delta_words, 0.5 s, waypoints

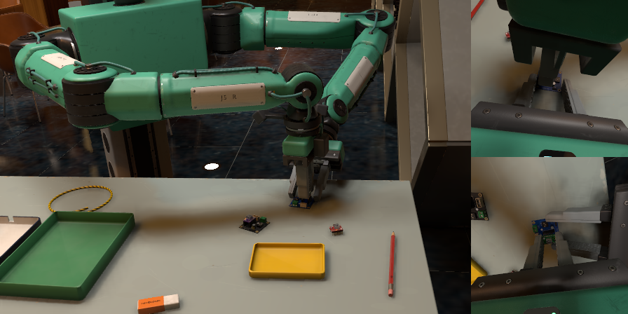R 97 481 928, 1 100 0, 40 0 92, 20. L 96 498 945, -34 49 -80, -92 0 40, 41. Camera 513, -3 40 92, 100 9 0

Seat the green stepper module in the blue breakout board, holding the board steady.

R down 9 near 1 tipleft 1 close 9 L down 1 tipaway 0 close 4
